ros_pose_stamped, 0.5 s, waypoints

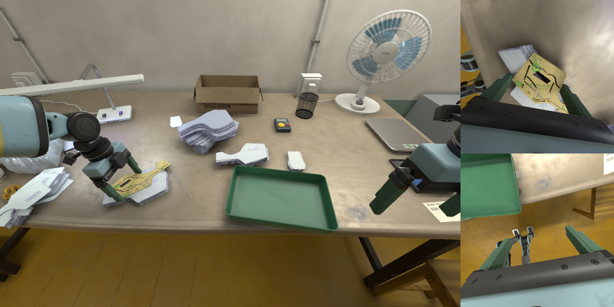R 403 -303 199, 0 0 -100, 0 -100 0, 110. L 571 323 25, -3 -24 -97, 100 -9 -1, 97. Camera 223 3 481, 73 2 -68, 3 -100 0
right_pose: {position: {x: 0.4033, y: -0.3030, z: 0.1995}, orientation: {x: -1.000, y: 0.000, z: 0.000, w: 0.000}}
right_gripper: {position: 0.1100}
left_pose: {position: {x: 0.5706, y: 0.3233, z: 0.0254}, orientation: {x: 0.733, y: 0.669, z: -0.093, w: 0.078}}
left_gripper: {position: 0.0973}

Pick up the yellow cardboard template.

right_pose: {position: {x: 0.4146, y: -0.2733, z: 0.1984}, orientation: {x: -0.997, y: 0.068, z: 0.017, w: 0.041}}
right_gripper: {position: 0.0730}
left_pose: {position: {x: 0.5684, y: 0.3201, z: 0.0461}, orientation: {x: 0.738, y: 0.664, z: -0.090, w: 0.080}}
left_gripper: {position: 0.0943}
